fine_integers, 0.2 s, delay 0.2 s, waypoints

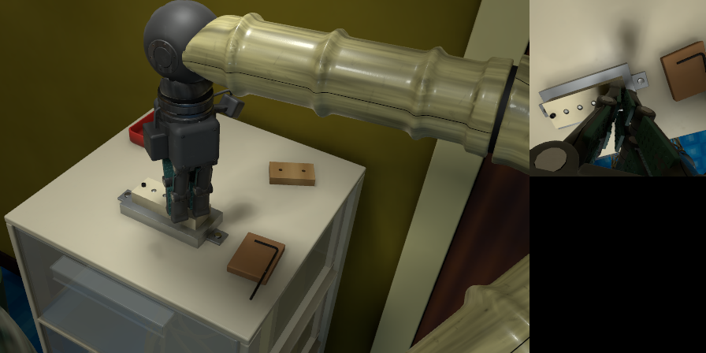R 485 3 934, 0 0 -100, -57 -82 0, 6. Camera 15 -325 1446, 71 33 -63, 47 -88 7
48518,342,93406,29992,-9332,5,563

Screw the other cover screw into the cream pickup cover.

49623,972,93190,22922,-21492,-2,5
